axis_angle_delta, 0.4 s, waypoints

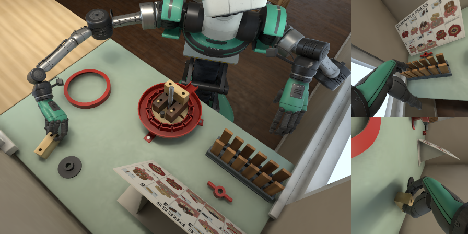R 654 -556 42, 64 -19 -74, 28 96 0, 27, tips 15 23 124, 24 65 126, 6 66 125, -10 40 63, -21 40 57. L 531 202 240, 0 -1 -100, -100 10 0, 96, tips 15 12 123, 21 -106 124, 4 -106 125, -13 -107 122, -28 -104 102. Base. Camera 975 -90 895, -50 -3 -87, -16 99 6

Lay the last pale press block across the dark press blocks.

right position: -3.2 6.8 3.9; rotation: 0.00 0.00 1.00 12.0; gripper: 1.2; thumb: 0.2 1.7 -0.5; index: -0.1 -1.1 -0.3; middle: 0.0 -0.9 -0.3; ring: 0.0 0.0 -0.4; little: 0.0 0.0 -0.3
left position: 0.0 0.0 0.0
base: 0.0 0.0 0.0
